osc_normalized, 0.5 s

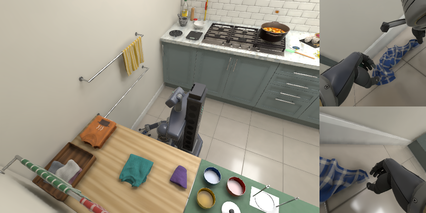R 494 -71 51, 0 0 -100, 62 -79 0, 26, tips 15 26 125, 21 67 126, 4 67 126, -13 67 122, -27 70 109. L 442 181 162, 13 -3 -99, -98 17 -14, 30, tips 15 -25 124, 21 -69 125, 4 -69 125, -13 -70 122, -28 -72 109. Base. Camera -296 891 1899, 33 -57 -75, -89 -44 -6

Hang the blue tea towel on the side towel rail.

[0.011, 0.002, -0.152, 0.000, 0.000, 0.000, 0.46, 0.000, 0.000, 0.000, 0.000, 0.000, 0.000, 0.000, 0.000, 0.000, 0.000, 0.000, 0.000, 0.000, 0.000, 0.000, 0.000, 0.000, 0.000, 0.000, 0.000, 0.000, 0.37, 0.000, 0.000, 0.000, 0.000, 0.000, 0.000, 0.000, 0.000, 0.000, 0.000, 0.000, 0.000, 0.000, 0.000, 0.000, 0.000, 0.000, 0.000]
